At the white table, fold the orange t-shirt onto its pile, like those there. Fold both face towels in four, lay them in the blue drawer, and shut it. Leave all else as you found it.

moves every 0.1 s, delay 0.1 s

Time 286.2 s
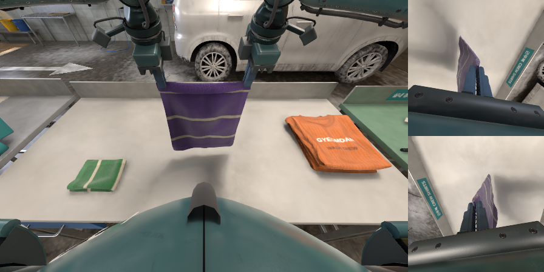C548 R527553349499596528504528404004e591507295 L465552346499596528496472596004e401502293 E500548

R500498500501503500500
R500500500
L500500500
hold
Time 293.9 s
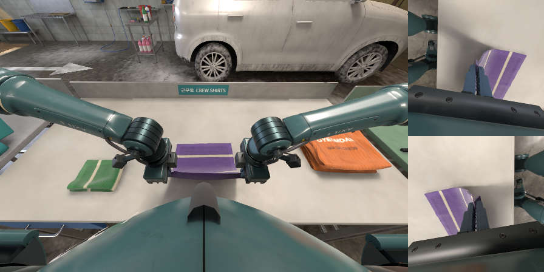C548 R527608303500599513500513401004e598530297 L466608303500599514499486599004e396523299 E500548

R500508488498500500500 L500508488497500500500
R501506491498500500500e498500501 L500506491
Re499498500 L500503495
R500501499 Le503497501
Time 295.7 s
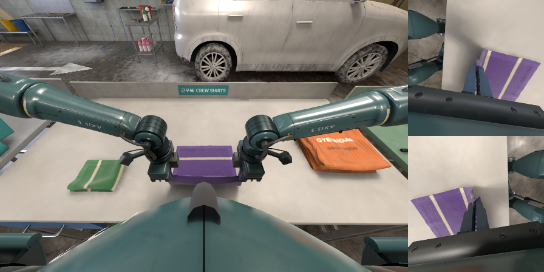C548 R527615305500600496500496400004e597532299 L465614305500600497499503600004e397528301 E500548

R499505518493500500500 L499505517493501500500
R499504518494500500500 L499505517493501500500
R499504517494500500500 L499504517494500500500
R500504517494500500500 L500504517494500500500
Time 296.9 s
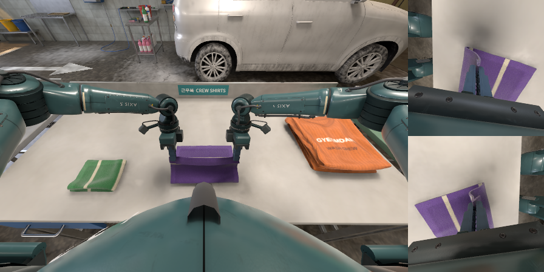C548 R527622327500595467500467405004e584541306 L465621327501595467500533595004e407539307 E500548

R500510516494500500500 L500510515494500500500
R500510516494500499500 L500510515494500500500
R499510515495499499500 L500511515494500501500
R499511515495499500500 L500511515495500501500
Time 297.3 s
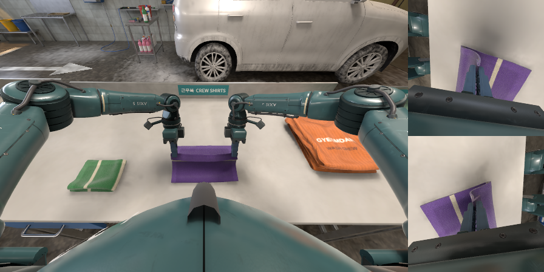C548 R527626334500591459500459409004e576547309 L465625334501591459500541591004e414544309 E500548

R500512514495500500500 L500512513495500500500
R500512513495500500500 L499512513495500500500
R500513513496500500500 L499513512496500500500
R500514512496500500500 L500514512496500500500
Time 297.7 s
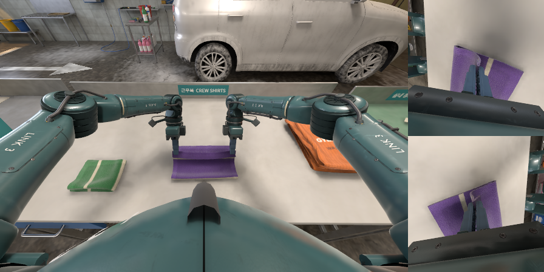C548 R527630339500588453501453412004e566553310 L465629339500588452499548588004e424551311 E500548

R500514511496500500500 L500514510496500500500
R500513510497500499500 L500513509497500500500
R500511508498500499500 L499511507498500500500
R500508505 L500508504498500500500
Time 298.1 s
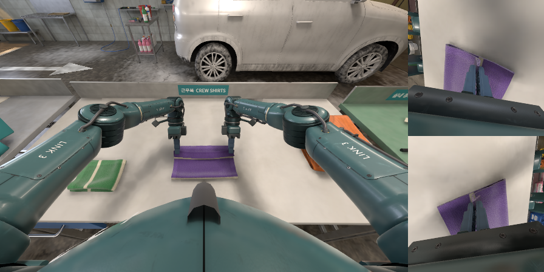C548 R527637345500585447501447415004e552560310 L465636344501585447500553585004e437559310 E500548

R500503502499500500500 L500504502
Re490504498
R500500500
hold
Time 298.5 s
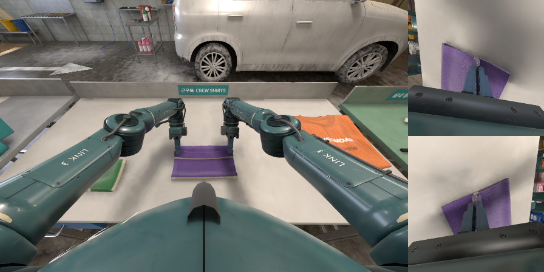C548 R526639346500584445501445416004e541564308 L465638346501584446500554584004e446564308 E500548

hold
R500500499500500500510 L499500500500500500510
R500500499501500500518 L499499500501500500517
R501499500502500500500 L500499500502500501500
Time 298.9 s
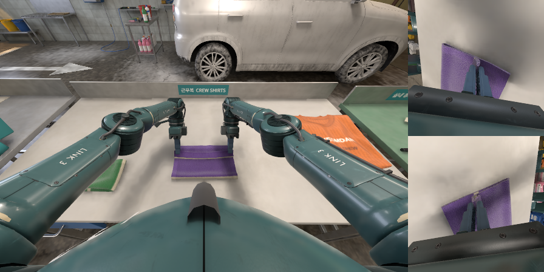C548 R526638346500584446501446416010e541564308 L465638346501584446500554584009e446563308 E500548

R501498500502500500519 L500498500502500500521
R500496500502500500500 L500497500503500500500
R500496500504501500521 L500496500504500500522
R500496501507500500500 L500495502507500500500
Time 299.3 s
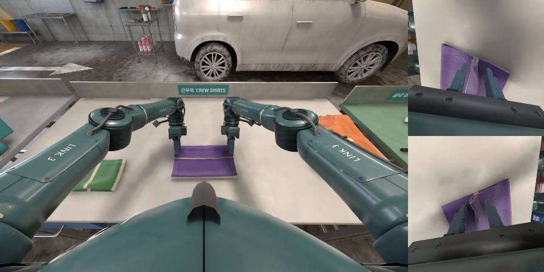C548 R527638346501586448501448414038e550561310 L465637346500586449499551586039e438560310 E500548

R501494503511500500518 L500495503511500500518
R500493503513500500500 L500493504513500500500
R500492503513500501513e529478500 L500492504513500500513e474478499
R500492503513500501500 L500491503513500500500e477477499
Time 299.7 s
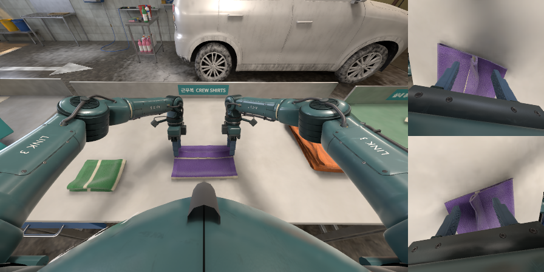C548 R527635347501592462500462408065e563554311 L465634347500592462499538592065e426553311 E500548

R500491502514500500504 L500491502514500500504
R500491500513500500500 L500491501513500500500
R500491499511500501503 L500491500511500500503
R500494499508500501500 L500493499509500500500
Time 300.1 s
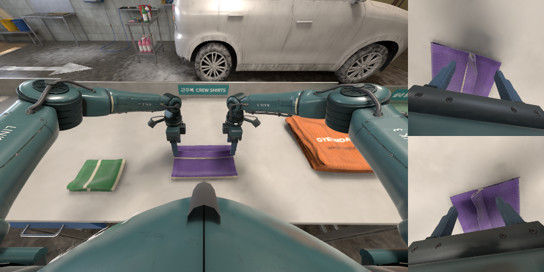C548 R527631348501598481501481402077e574545310 L465630348500598481499519598077e417543310 E500548

R500495499506500500500 L500495499507500500500
R500497499504500500500
hold
hold
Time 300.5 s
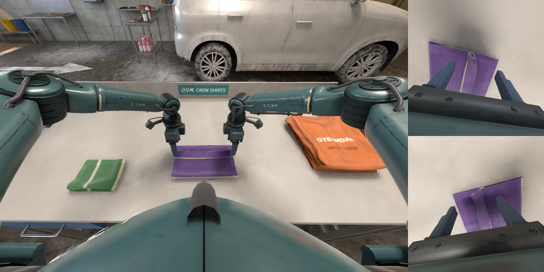C548 R527629348500600492501492400080e578542308 L465628347500600491499509600080e413539309 E500548

L501500500
hold
R499503499502500500500 L501502499502500500500
R498506498504500500497 L502505498505500500497
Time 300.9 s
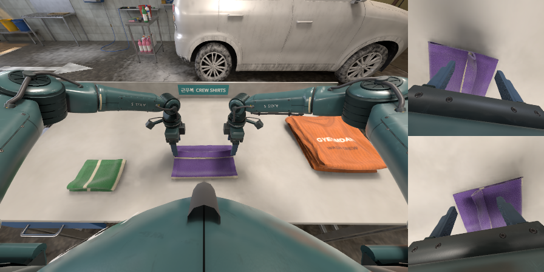C548 R527629348500600492501492400080e578542308 L465628347500600491499509600080e413539309 E500548

R498508498506500500500 L502508498507500500500
R497510498508500500500 L502510498508500500500
R498513498509500500500 L502513498509500500500
R499514498510500500495 L502514499510500500495
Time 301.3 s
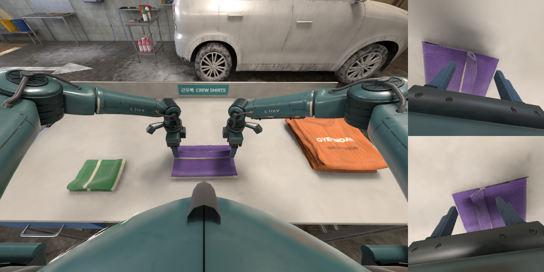C548 R526632347500600499501499400077e579542308 L466631347500600499499501600077e412539309 E500548

R499516499510500500500 L502515499510500500500
R499516500509500500500 L501515500509500500500
R499511502506500501500 L500511502506500500500
R500504506504500501496 L500505506504500500496
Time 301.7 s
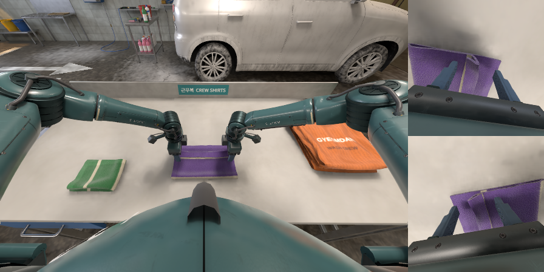C548 R525638347500599513501513401072e580543308 L466637346500599513499487599072e412540309 E500548

R501500512503500500500 L500501512503500500500
R500500517 L500500516
R499500519501500500500 L499500519501500500500
R499499519502500500495 L499499519502500500495e507500502
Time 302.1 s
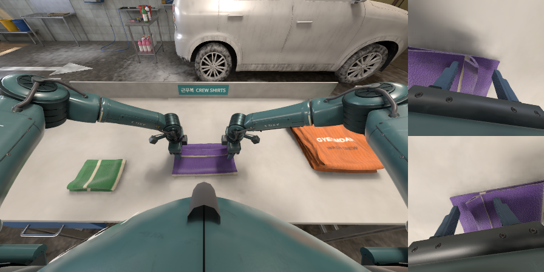C548 R525640351500598519501519402068e579545308 L466639351500598519499481598068e413542309 E500548

R499499518502500500500 L500499519
R500499518502500500500 L500499518502500500500
R500500517502500500500 L500500516502500500500
R500499516502500500495 L500499515502500500495
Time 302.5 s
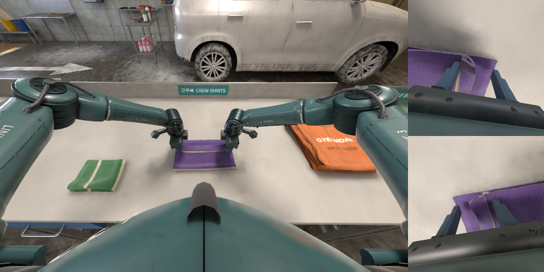C548 R525640359500598521501521402063e576546309 L466639359500598522499478598063e416543310 E500548

R500497514502500500500 L500497514502500500500
R500495512 L500495512
R499492509 L500492510
R500490508500500500497 L500490508500500500497
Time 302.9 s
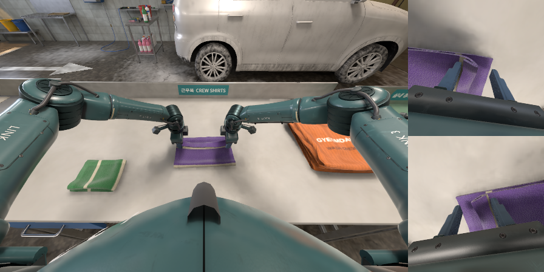C548 R525639365500597524501524403058e573547309 L466638365500597524499476597058e418544310 E500548

R500490506 L500490506
R500492504 L500492504
R500495502 L500496502
hold
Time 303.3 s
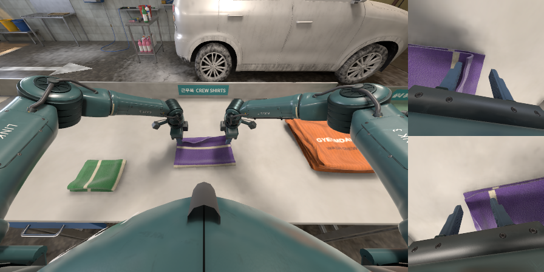C548 R525635368500597524501524403055e573546310 L466634368500597524499476597055e419543310 E500548

L499500500
hold
L500500500
hold
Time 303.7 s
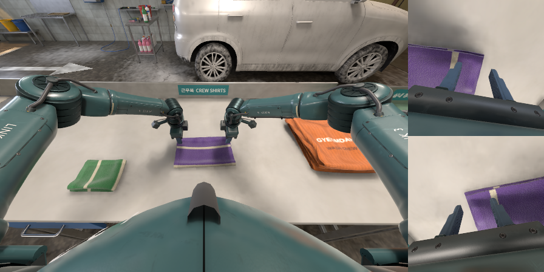C548 R525635368500597524501524403055e573545310 L466634368500597524499476597055e418542310 E500548

R501499500500499500500 L499498499500501500500
R503498499500496499500 L497496496
R505495498499492498497 L494493493498502500500
R506494497498489498500 L493491490497503500500
R507493496497486498500 L491488488497503501500
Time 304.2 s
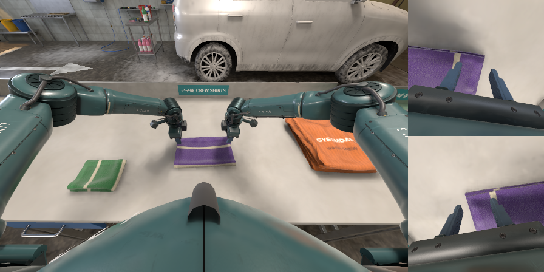C548 R526634368500597523507523403052e574545309 L465632366500597523501477597055e416541310 E500548

R509492496497484497500 L489487486496504501500
R510492496497483497497 L488487486496504501503
R510493495497483497500 L488488484496504501500
R509494495496484497500 L488488484496504500500
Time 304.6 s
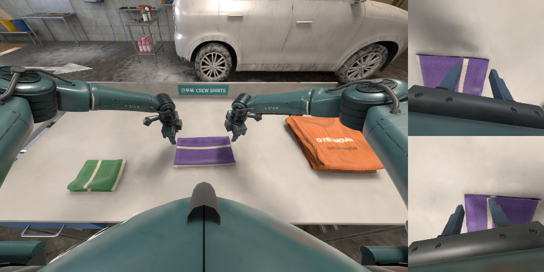C548 R530630366498598519530518406049e578543308 L460627360500598518507482598057e410537308 E500548

R509494495497484497500 L487488484496504500500
R510496495497484496497 L486488484496504501500
R510498494497483496500 L486489483496504501500
R509499494497483497500 L487490483496505501500
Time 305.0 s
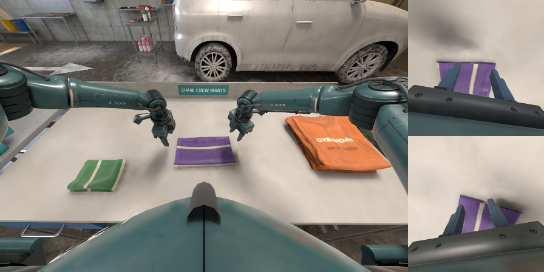C548 R534628364499599514553512416046e581541307 L455622353500599512513488598058e402532304 E500548

R508499495497483498500 L486491482497506501500
R509499495498483499500e506496498 L486490482498506500500e485488489
R509500494498483499500 L485490482498506500500e483490487
R509501493498483499500 L485491482498506500500e483494487
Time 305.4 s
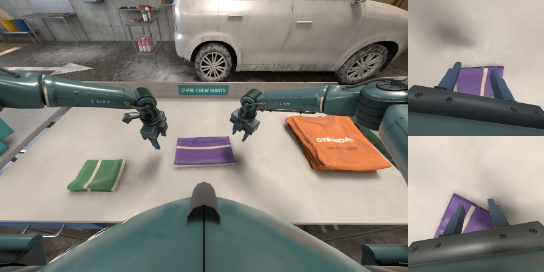C548 R538628361499600509573507432046e584540306 L449617346500600508521492597058e395528300 E500548

R508501493498484499500 L485492482498506501500
R508501493498484499500 L485492481498507501500
R508502492498483499500 L484491480498507500500
R508502492498483499500 L484492480498506500500
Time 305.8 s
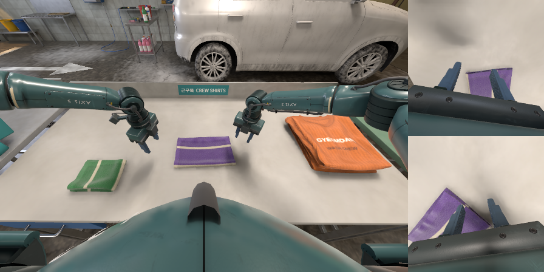C548 R542628358498600506588504452046e587540304 L442613338500600506531494595058e388526293 E500548

R508502492498483498500 L483492479498506501500
R508503492498483499500 L484493479498506501500e481504480
R508504492498483499500 L483493479498507500500e479508477
R508504492499484499500 L483494479498507500500
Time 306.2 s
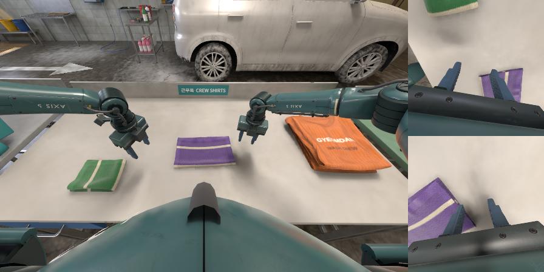C548 R545629355499600503597502476046e590540303 L435609329500600503540497592058e379525285 E500548

R507504492499485499500 L485494481498505500500
R506505493498487499500 L488495484498504501500
R505504495499490499500 L490497487499504501500
R503503497499494500500 L493498492499503500500
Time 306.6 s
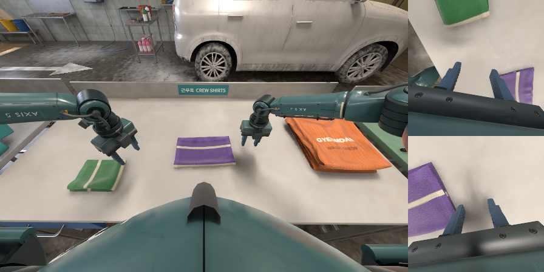C548 R548630351500600500600500499046e592541302 L428607321500600501547499588058e372527276 E500548

L497499496
hold
hold
hold
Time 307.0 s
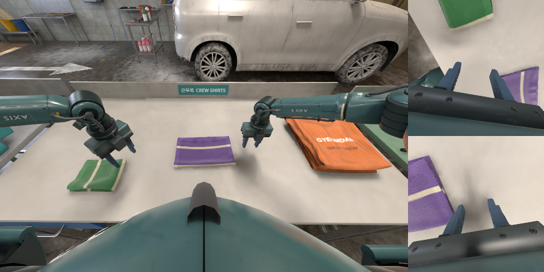C548 R549631350500600499600500504046e593541301 L427606318500600500550500587058e371527273 E500548

B500504500
B501511500
B502519500
B502525499
B503529499
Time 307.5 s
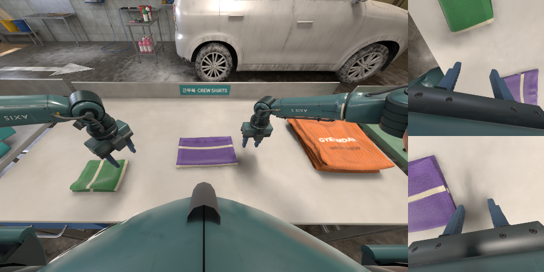C548 R549631351499600499600501504046e593541301 L426606318500600500550500587058e370527273 E500548

B503532499
B503532499
B503531499
L500500500 B503528500
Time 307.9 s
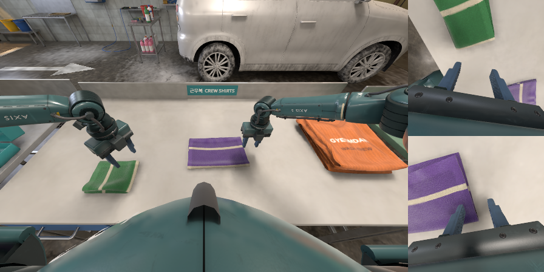C548 R549631350500600499600500504046e593541301 L427606318500600500550500587058e371527273 E500548

B502524500
B501518499
B501510499
hold
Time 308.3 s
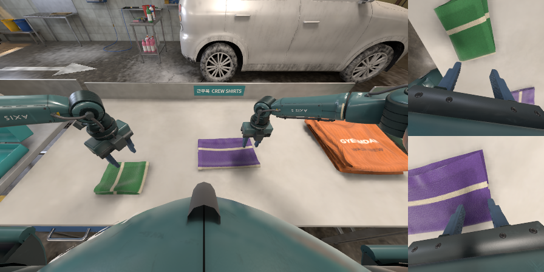C548 R549631350500600499600500504046e593541301 L427606318501600500550500587058e371527273 E500548

hold
hold
hold
hold
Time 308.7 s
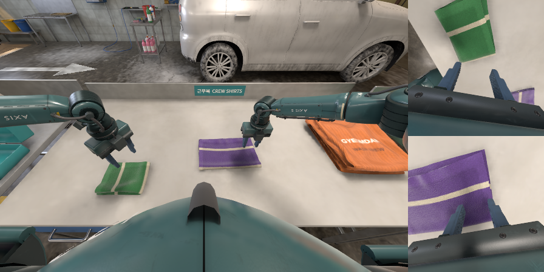C548 R549631350500600499600500504046e593541301 L426606318500600500550500587058e371527273 E500548

hold
R501505500
R501511499
R501516499
